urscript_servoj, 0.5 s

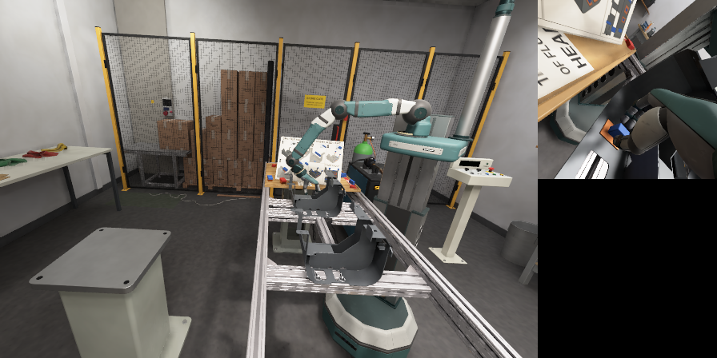R joints 59 85 64 71 164, 274 -368 -3, 10 17 -98, -69 72 5, 25, tips 15 27 125, 21 67 126, 4 66 126. Torso joints 937. Base. Camera 1295 309 517, -66 -67 -34, -72 69 5
servoj([1.0319, 1.4896, 1.1257, 1.2460, 2.8553])
rq_move(189)
set_thumb([0.015, 0.027, 0.125])
set_index([0.021, 0.067, 0.126])
set_middle([0.004, 0.066, 0.126])
set_torso([0.937])
set_base([0.000, 0.000, 0.0000])

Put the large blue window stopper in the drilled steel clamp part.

servoj([1.0094, 1.2384, 1.3442, 1.2031, 2.6726])
rq_move(190)
set_thumb([0.015, 0.027, 0.124])
set_base([0.000, 0.000, -0.0001])
